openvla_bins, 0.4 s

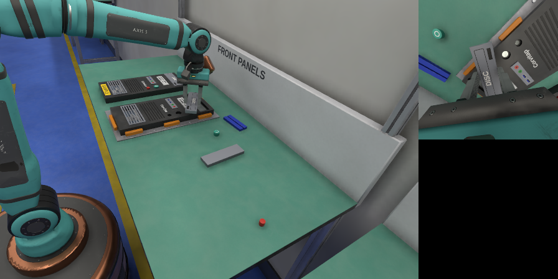R -64 -149 923, -8 79 60, -100 -8 -3, 41. Camera 525, 8 -79 -61

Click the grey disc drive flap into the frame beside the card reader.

140 112 167 134 63 77 71
